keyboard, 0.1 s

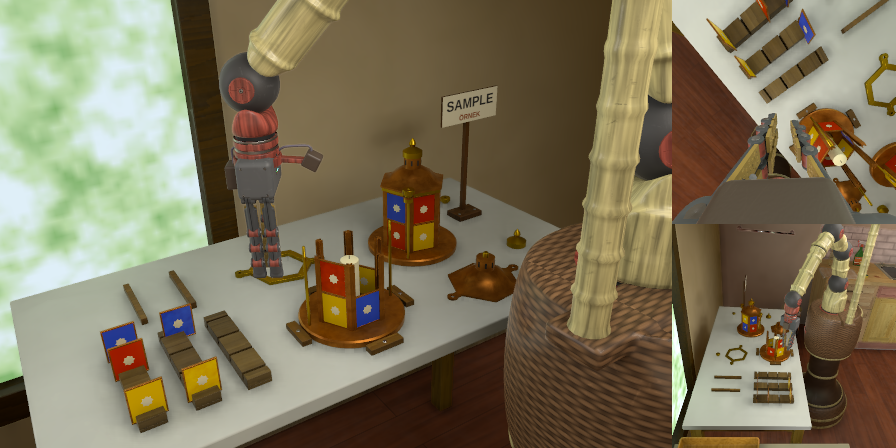R -127 467 848, 0 100 1, 5 -1 100, 21. Base. Camera 1444, -2 43 90, 100 5 0

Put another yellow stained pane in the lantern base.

> a14 f9 s11 q4
